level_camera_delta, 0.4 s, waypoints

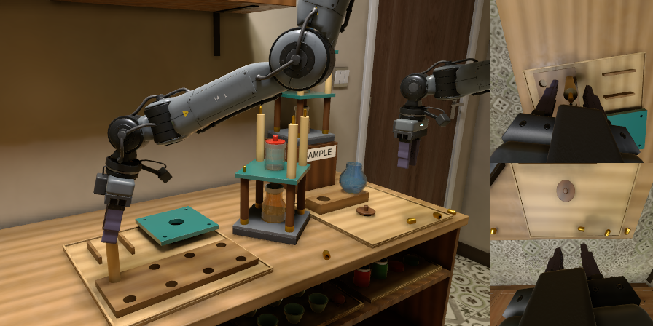R 454 291 1061, 0 100 0, 74 0 68, 36. L -274 354 744, -25 97 -8, -30 0 95, 50. Base. Camera 1292, 0 27 96, 100 -1 0

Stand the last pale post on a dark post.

R500500500 L500500500501500500460 B500500500
